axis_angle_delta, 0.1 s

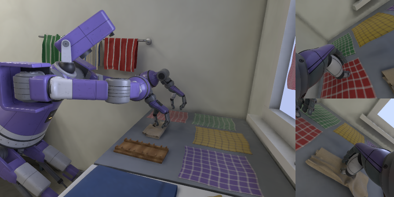R 564 161 810, 0 5 -100, 99 -16 -1, 18, tips 15 30 124, 21 63 126, 4 63 125, -12 64 121. L 655 354 863, 0 0 -100, -100 -2 0, 30, tips 15 -24 124, 21 -69 126, 4 -69 125, -13 -69 122. Base. Camera 593 -818 1157, -11 97 -21, 99 12 6

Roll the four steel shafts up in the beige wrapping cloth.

right position: 0.0 0.0 -0.1; thumb: 0.0 0.0 0.0; index: 0.0 -0.1 0.0; middle: 0.0 0.0 0.0; ring: 0.0 0.1 0.0
left gripper: 3.0; thumb: 0.0 0.0 0.0; middle: 0.0 -0.1 0.0; ring: 0.0 -0.1 0.1
